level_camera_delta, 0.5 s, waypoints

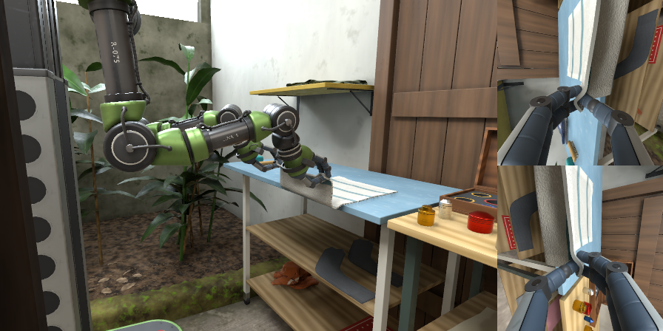R 213 179 840, 72 43 54, 35 -90 26, 0, tips 0 -8 146, 12 3 147, -12 3 147. L 98 178 1042, 83 44 34, -40 90 -17, 0, tips 0 6 146, 12 -5 147, -12 -4 147. Base. Camera 1073, 0 18 98, 100 0 0

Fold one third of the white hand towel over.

R547512526487500518501t500526485i500477488m500478488 L546512526492500520501t500474484i500520489m500521489 B500500500
